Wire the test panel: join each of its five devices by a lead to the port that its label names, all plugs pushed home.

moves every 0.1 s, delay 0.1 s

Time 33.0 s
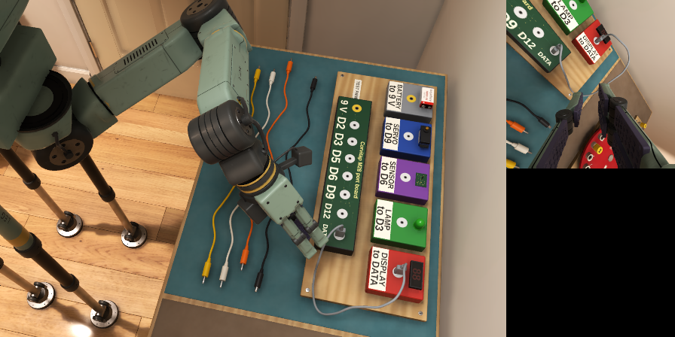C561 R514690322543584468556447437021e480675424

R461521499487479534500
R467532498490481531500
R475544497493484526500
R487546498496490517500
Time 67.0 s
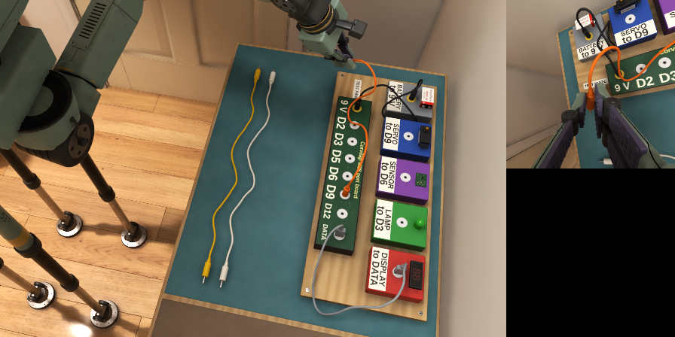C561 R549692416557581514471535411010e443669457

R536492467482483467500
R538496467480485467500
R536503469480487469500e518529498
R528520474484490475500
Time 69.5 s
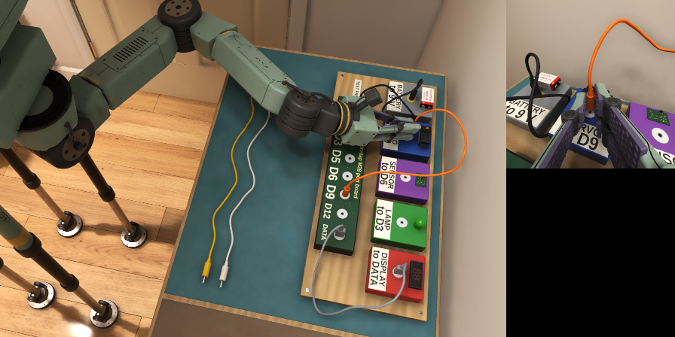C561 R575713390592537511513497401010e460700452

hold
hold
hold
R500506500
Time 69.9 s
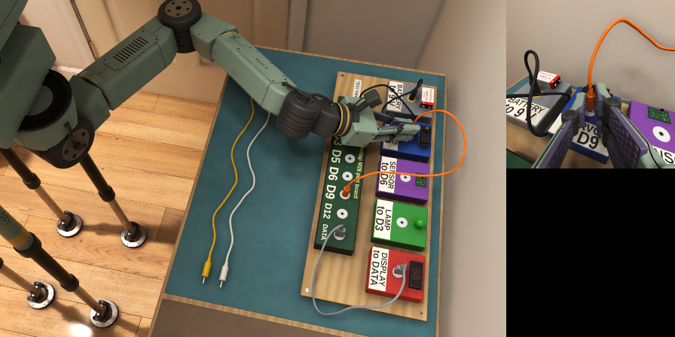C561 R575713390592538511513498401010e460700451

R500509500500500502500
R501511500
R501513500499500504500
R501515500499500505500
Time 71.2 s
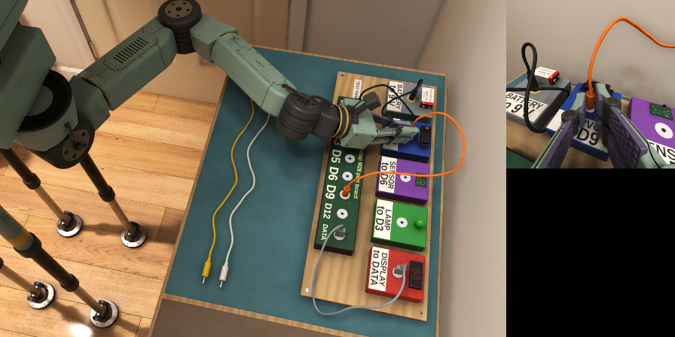C561 R575716390592538510512497401010e460701452

R501499500501500500500
hold
R501500500500500499510
hold
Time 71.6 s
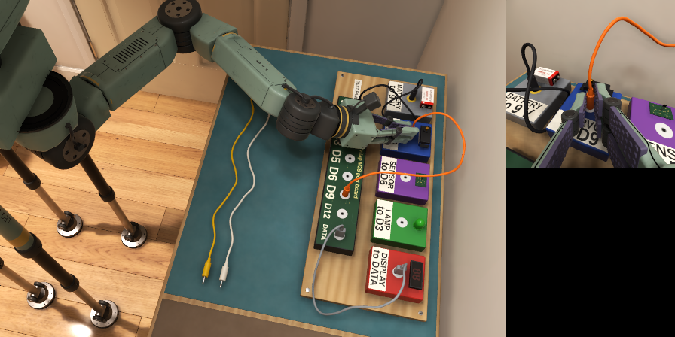C561 R575715390592538510512497401010e460701452

hold
R500500500
R498499500
R488494499
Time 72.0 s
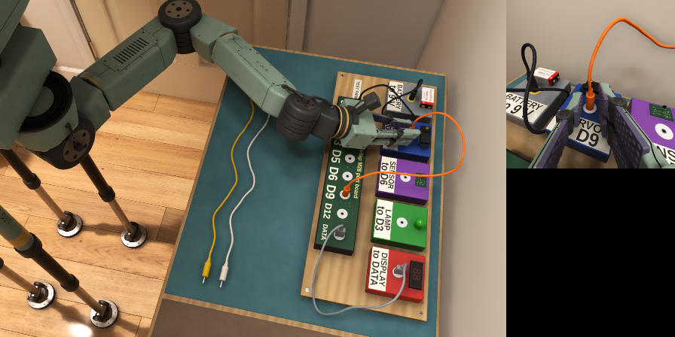C561 R575715390592537510512497401021e460701452

R477487497
R469476494499499501500
R467467491496499503500
R471456488492499505500e496474502
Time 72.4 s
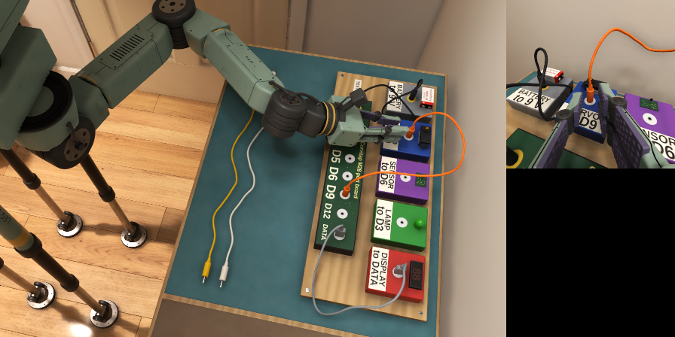C561 R565708388592538510513496401021e456697455

R474449483487498508500e503469496
R468455474481496513500e511472489
R459469466477493517500e517479484
R451483460475490520500e520484482
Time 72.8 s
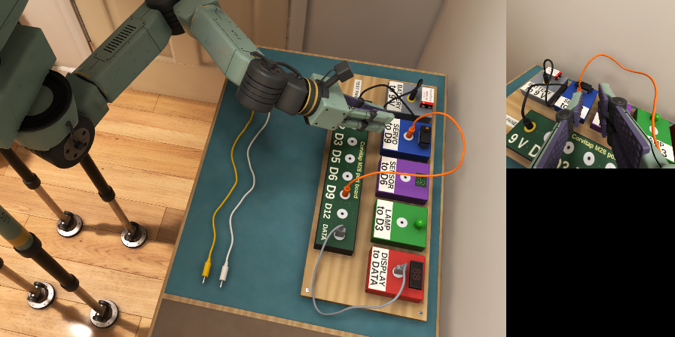C561 R553691381586550505518480404021e458688453

R446494456473489522500e522489479
R445502456474488523500e514482483
R446505457476488523500e505471486
R444507455477487524500e504473487
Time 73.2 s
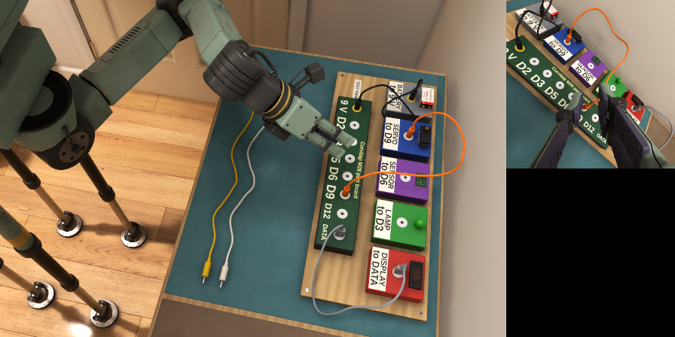C561 R528687362564577492546454424021e465677444

R445509456479486524500e510487486
R446512457480486524500
R444514456481486525500
R445516457483486525500
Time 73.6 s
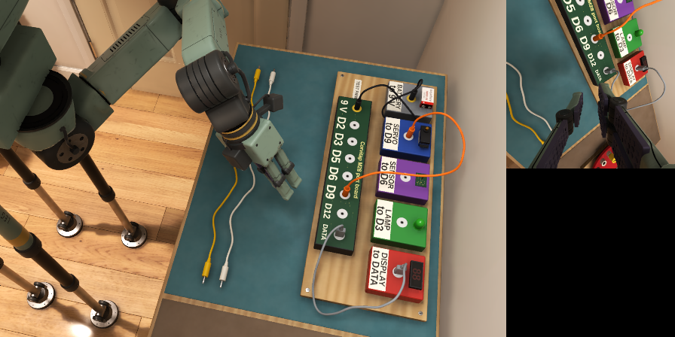C561 R504691344538590477575456451021e470675438

R447520458484486525500
R456531462487488523500
R469540470490491518500e512526493
R484541482494495511500e508529499
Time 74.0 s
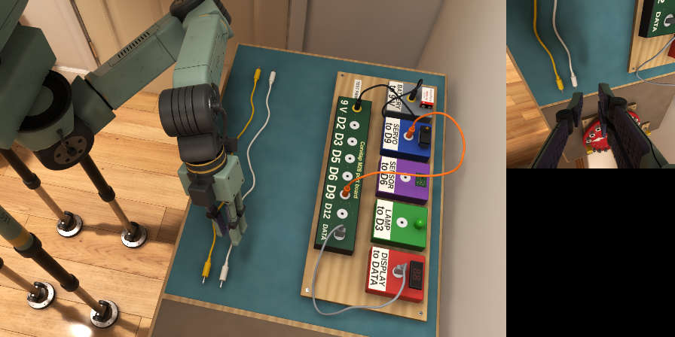C561 R483702328513592464594477474021e475681434

R496536492497498505500e504526502
R501521497e501513502
hold
hold
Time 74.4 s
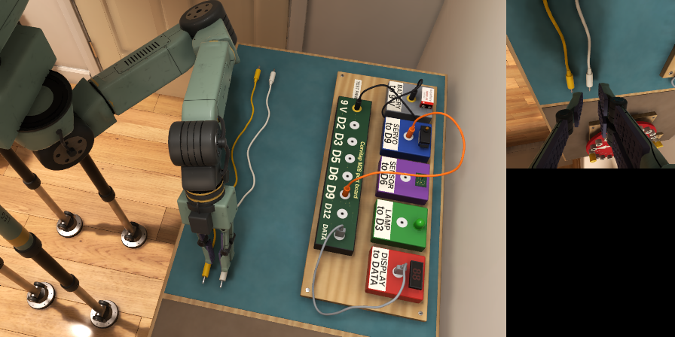C561 R481715324508592461596483478021e476687434

hold
R501508501
R502517501499500500500
R503522500
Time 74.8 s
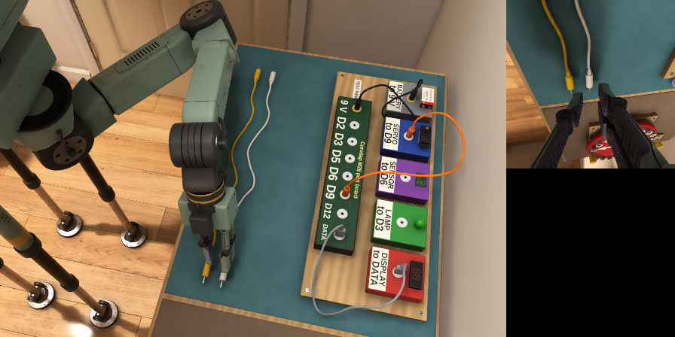C561 R481717324508592461596482478021e476690435

R503522500
R503517500
R502510500
R501505500
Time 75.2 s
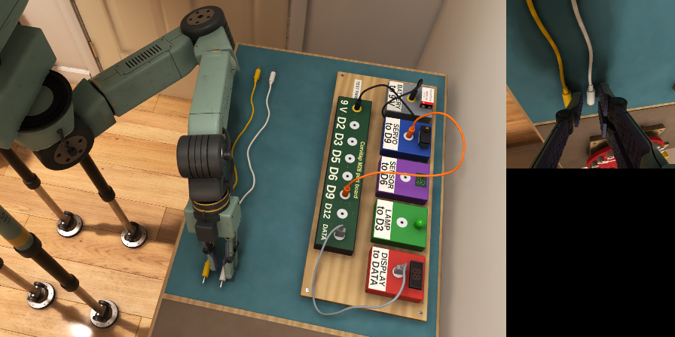C561 R483725324508591460596482478021e475694436

hold
hold
hold
R500501500500500501479
R501503500
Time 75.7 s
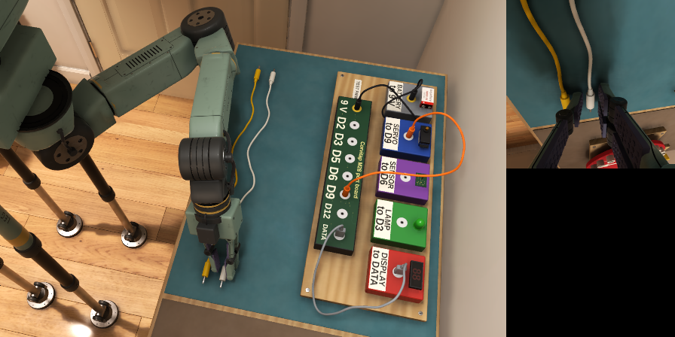C561 R483726324507591460596482478020e475694436

hold
hold
hold
R499488501500501498500
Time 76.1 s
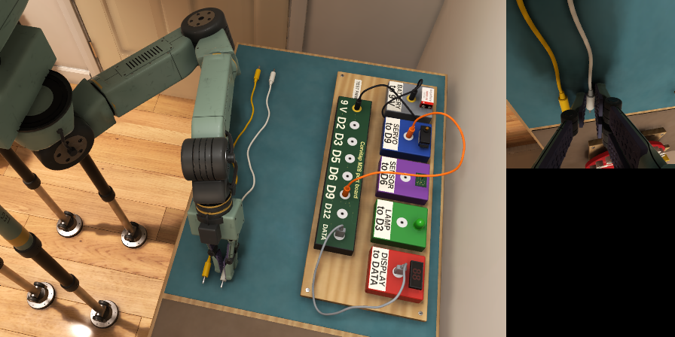C561 R483726324507591460596483478011e475694436

R502475502501504495500
R511468510504511487500e497482502
R520468519507517478500e492484507
R528474527510521472500
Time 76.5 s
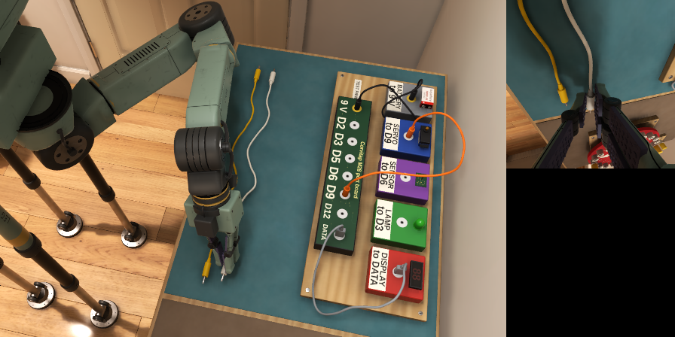C561 R486716327516591462589470466010e474687437

R532483530512523470500
R534488532513523469500
R534489533515523469500
R535489534517522469500
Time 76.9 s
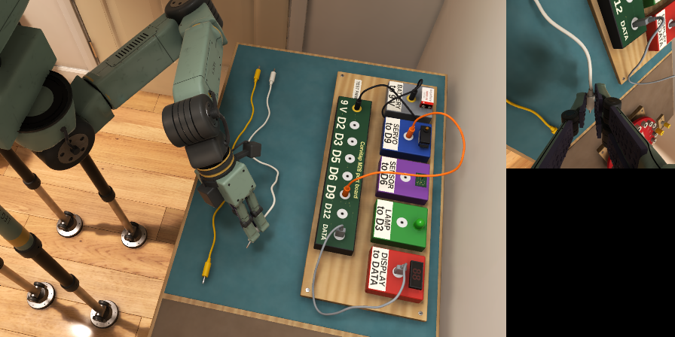C561 R498709338540585466559448438010e467687444

R535490533517521470500
R535491533519520470500
R535490534521519470500
R535490534522518470500
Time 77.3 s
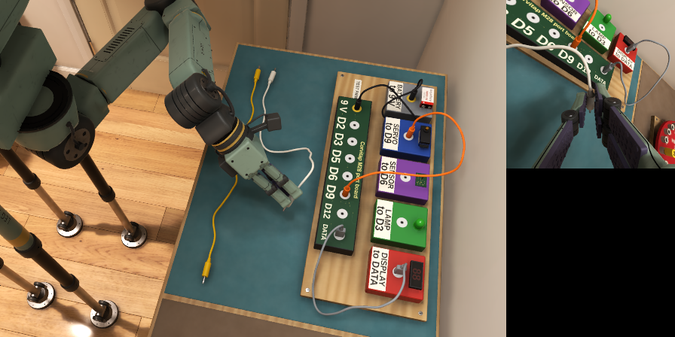C561 R516704354568566469504454411010e451693458

R535493535523516470500e463518521
R532504532521514472500
R528516526518511477500
R523523513511506486500
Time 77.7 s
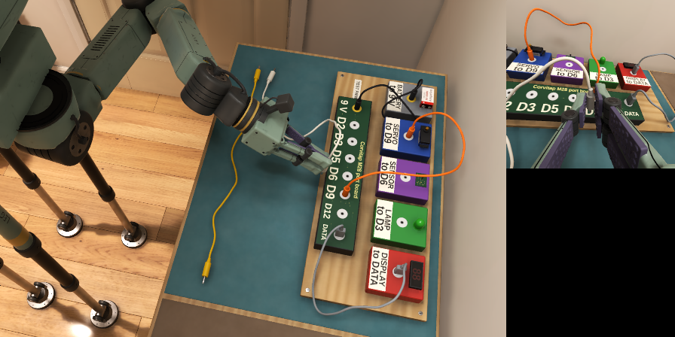C561 R531703369585543469470491405010e437703465

R519523501504502495500
R516515494e513507494
R515505494
R509500497
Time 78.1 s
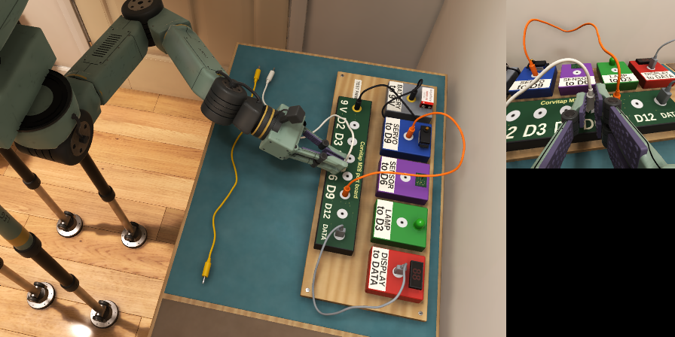C561 R539711369587538468466500406010e440708463

hold
hold
hold
hold
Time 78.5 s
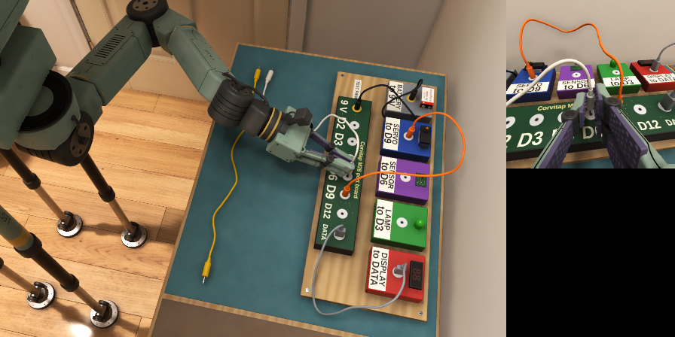C561 R541711369587538468466500406010e441708463

hold
hold
hold
hold
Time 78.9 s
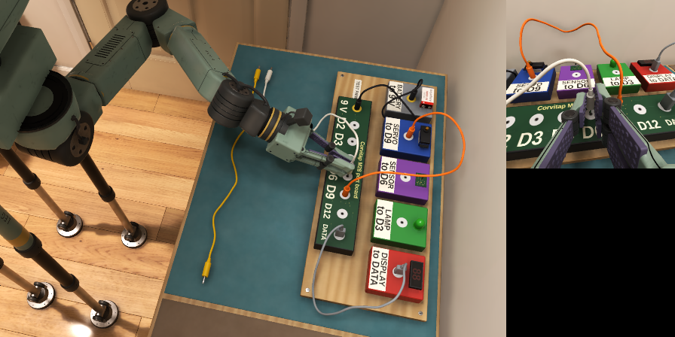C561 R541711369587538468466499406010e441708463

hold
hold
hold
hold
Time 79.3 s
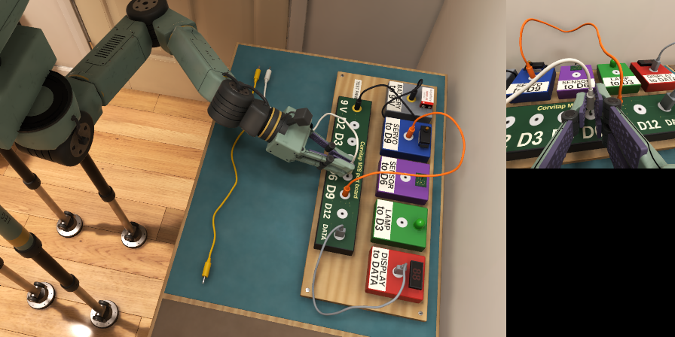C561 R541711369587538468466499406010e441708463

hold
hold
hold
hold
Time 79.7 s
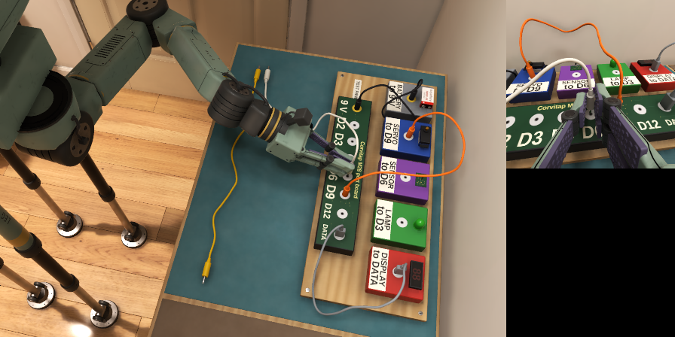C561 R541711369587538468466499406010e441708463

hold
hold
hold
hold
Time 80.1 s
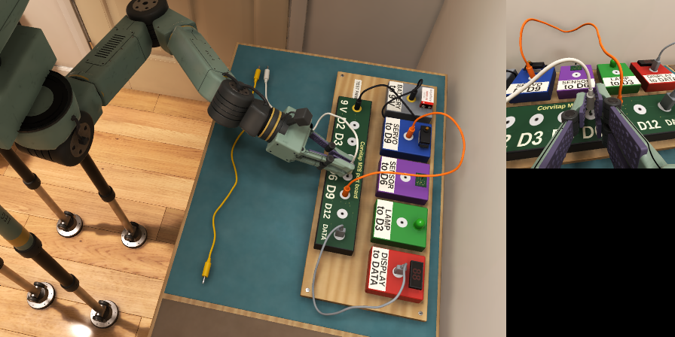C561 R541711369587538468466499406010e441708463

R500500499
R500501499
R500503500499499500500
R500504500
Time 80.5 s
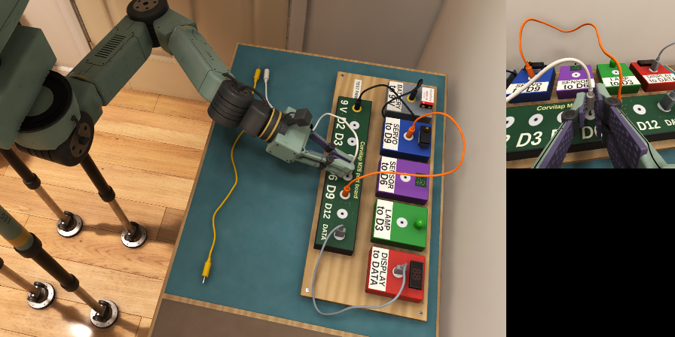C561 R541711369587538468466499406010e441709463

R500504500
R500504500
R500504500501500501500
R500505500
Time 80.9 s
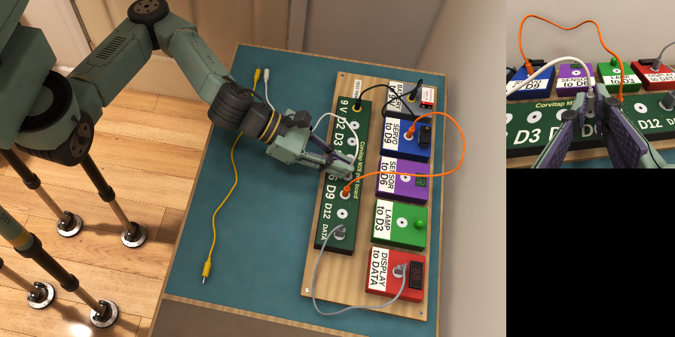C561 R541713369587537469467499406010e441710463

hold
hold
hold
hold
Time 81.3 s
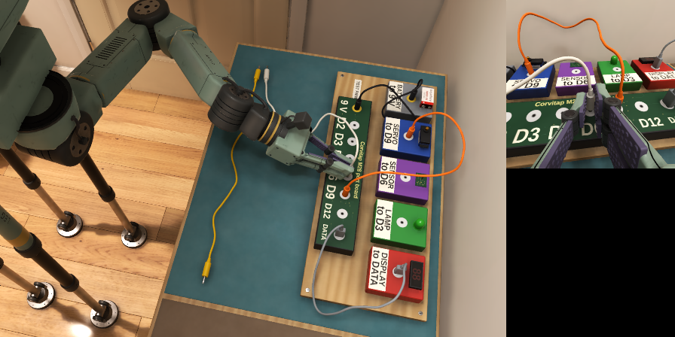C561 R541713368587538469467499406010e441711463

R500506500
R500509500500500502500
R500511500500500503500
R501514500501500504500
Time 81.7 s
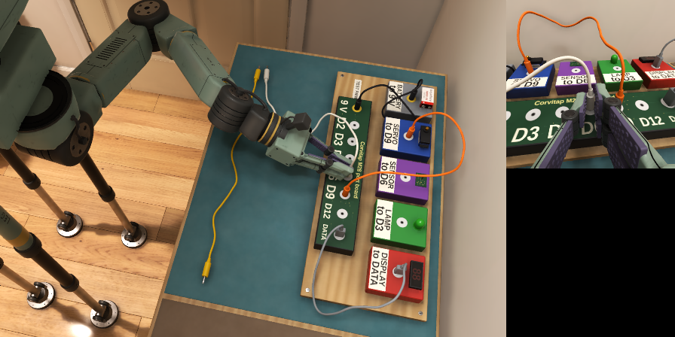C561 R541714369587537469467499406010e441712463

R501516500502500505500
R502515499502500506500
R502515499
hold
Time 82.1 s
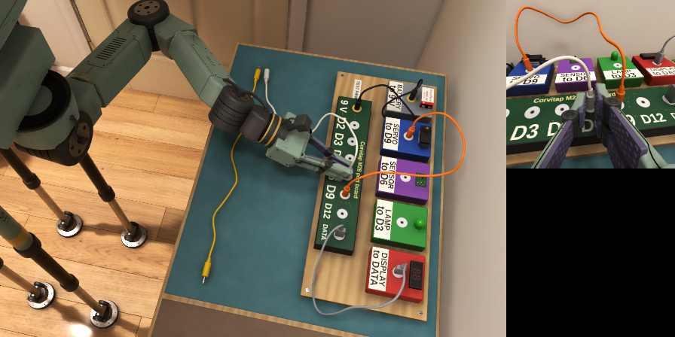C561 R541715369587539469466500406010e441711462

R501511500500500503500
R501507500499500501500e498500501
R501503500499500500500
R500500500
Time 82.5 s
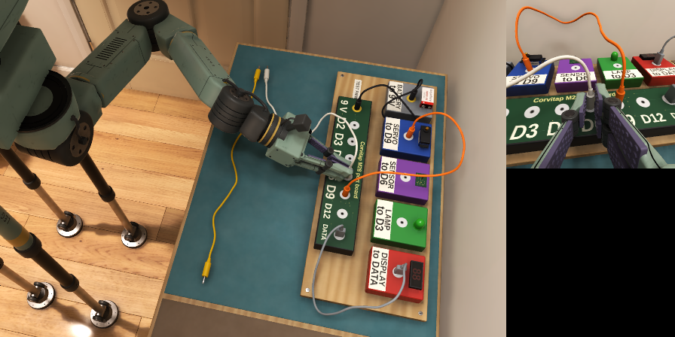C561 R541715369587538468466499406010e440711463

R500500500500500500500
hold
hold
R500499500500500500510
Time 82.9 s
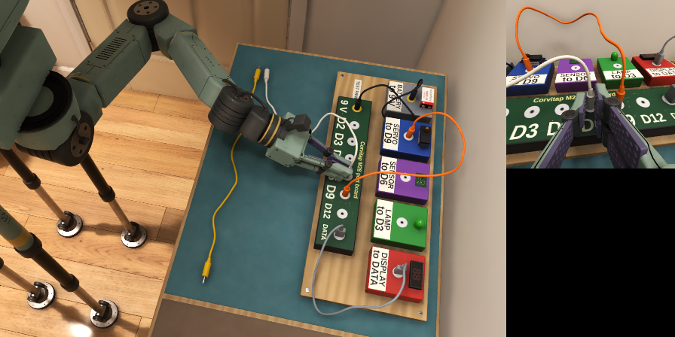C561 R541715369587538468466499406010e440711463

hold
hold
hold
R499500500
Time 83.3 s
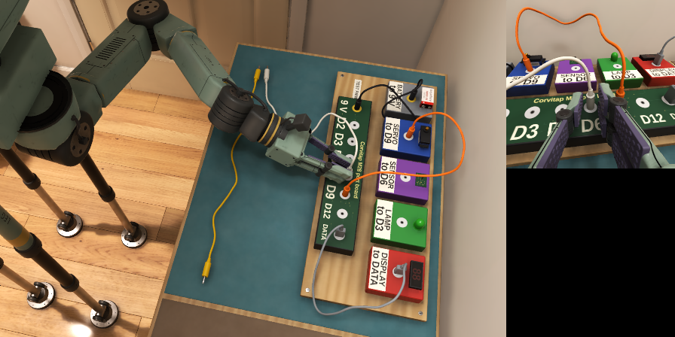C561 R541715369587538468466499406021e440711463

R490495503
R480489507
R474479511501500500500
R473471513504501502500e476467511
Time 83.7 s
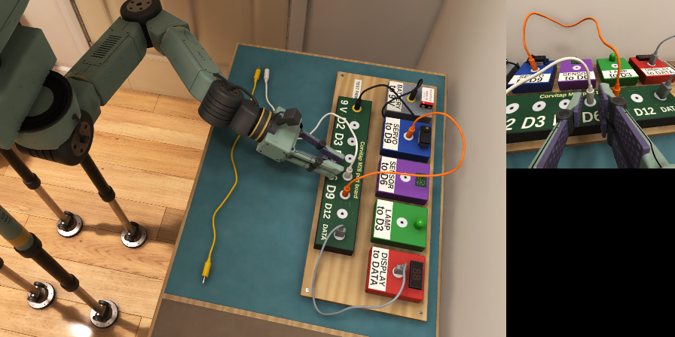C561 R534710371587538469466499406021e434708466

R480458515509502504500
R490451516515503507500
R494454523522506511500
R492465530527510515500
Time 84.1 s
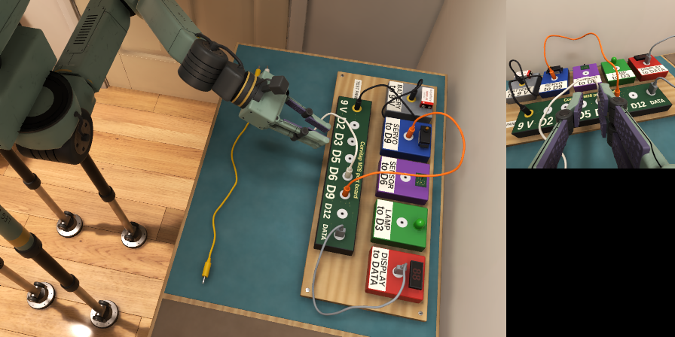C561 R527692380581553474461516409021e427681467

R490479536530514518500
R488493538530517521500
R488502540529518522500
R489505541528518522500e518489492
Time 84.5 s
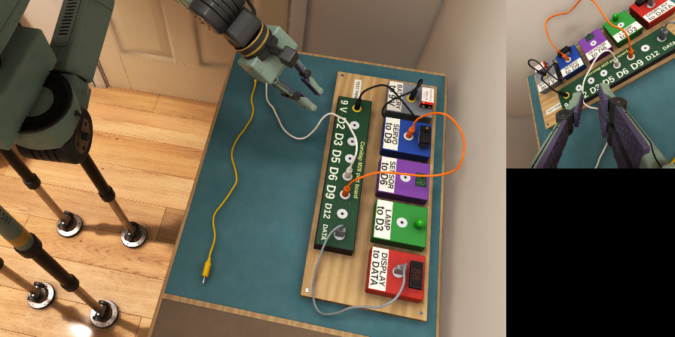C561 R523686396557581488434537435021e425664462

R489508542526519523500e524497493
R488511543525520525500e521492490
R488514544524520526500e519491489
R488515543523520526500e519494490
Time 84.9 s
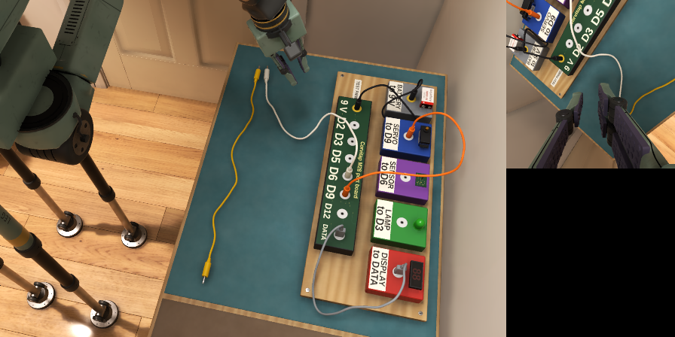C561 R518690414525596510408527472021e433661458

R488518544521521527500e518496491
R487523545519521528500
R487534538515517525500
R488543529511512519500e504506501
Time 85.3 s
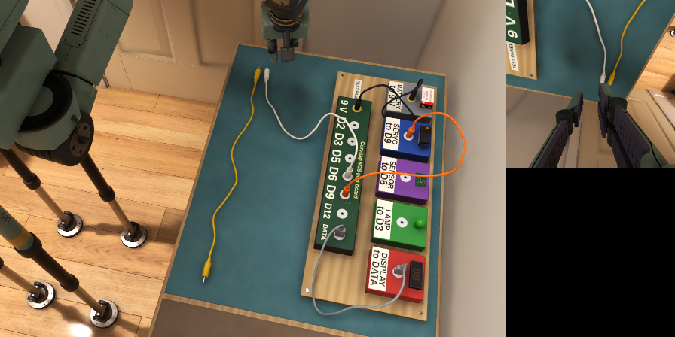C561 R512700432495594532400493504021e439661456

R490544517507507511500e498502502
R493534506e495501503
R496520502e497502502
R499507501500500500500
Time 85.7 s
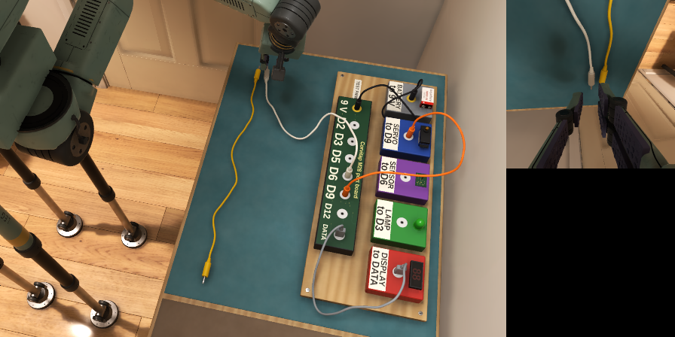C561 R509714437488591539402483510021e438662457

hold
hold
R499509500
R498518500500501500500
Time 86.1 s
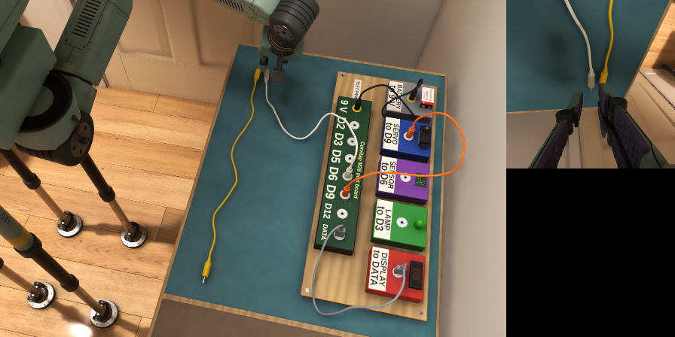C561 R509716437488591539402483510021e438663457

R497523501
R496522501
R497518500
R499511500
